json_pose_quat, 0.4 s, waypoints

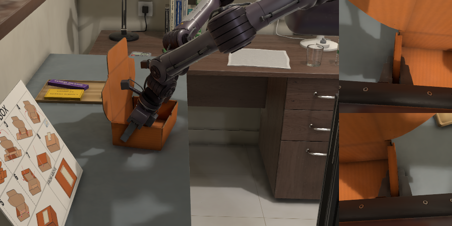R 567 -63 23, 50 -7 -86, -13 -99 0, 9. L 594 155 35, 51 -7 -86, -13 -99 0, 9. Base. Camera 347 1622 739, 7 -92 -39, -100 -9 2
{"right": {"position": [0.567, -0.063, 0.023], "rotation": [0.018, 0.963, -0.065, 0.262], "gripper": 0.009}, "left": {"position": [0.594, 0.155, 0.035], "rotation": [0.017, 0.961, -0.062, 0.269], "gripper": 0.009}, "base": [0.000, 0.000, 0.000]}

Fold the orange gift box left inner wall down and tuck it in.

{"right": {"position": [0.566, -0.064, 0.014], "rotation": [0.020, 0.959, -0.062, 0.276], "gripper": 0.005}, "left": {"position": [0.594, 0.155, 0.012], "rotation": [0.016, 0.962, -0.062, 0.266], "gripper": 0.006}, "base": [0.000, 0.000, 0.001]}
